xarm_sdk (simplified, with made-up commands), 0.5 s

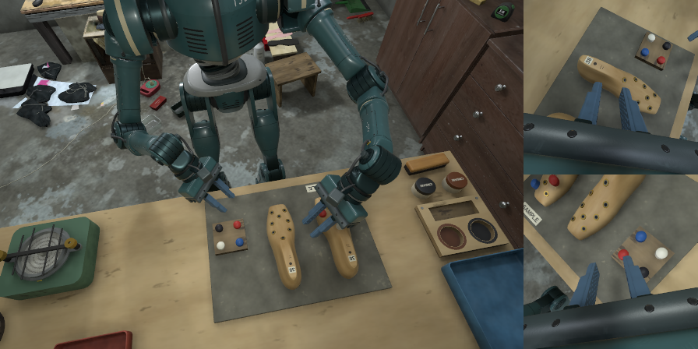R 470 -77 912, 36 48 -80, 79 -61 -1, 35. L 610 112 966, 15 -61 -78, -98 -21 -3, 26. Base. Camera 833 -33 1599, -52 8 -85, 22 97 -4
right.set_servo_cartesian([470.2, -77.4, 912.2, -179.3, -37.2, 51.8])
right.set_gripper_position(271)
left.set_servo_cartesian([610.3, 111.7, 965.5, -178.1, -39.0, -78.8])
left.set_gripper_position(199)
base.move(0.0, 0.0, 0.0)

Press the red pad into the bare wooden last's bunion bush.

right.set_servo_cartesian([480.2, -68.1, 889.1, -180.3, -33.2, 50.0])
left.set_servo_cartesian([645.3, 71.9, 949.8, -179.6, -32.8, -81.8])
base.move(0.0, -0.2, 0.0)
